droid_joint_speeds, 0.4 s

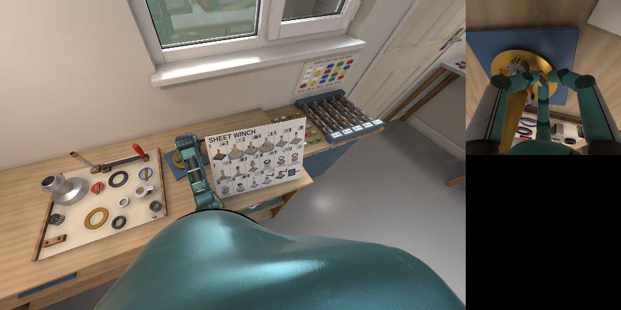R joints -2 22 102 -7 -81 -158, 568 28 49, 10 15 -98, -95 31 -5, 14, tips 0 -15 152, 14 8 151, -12 7 151. Torso joints 621. Base. Camera 97 -24 704, 53 -19 -83, -33 -94 0

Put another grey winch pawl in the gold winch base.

[-0.01, -0.01, 0.00, -0.01, 0.01, 0.01, 1.00, 0.000, 0.000, 0.000, 0.000, 0.000, 0.000, 0.000, 0.000, 0.000, 0.000, 0.000, 0.000, 0.000]
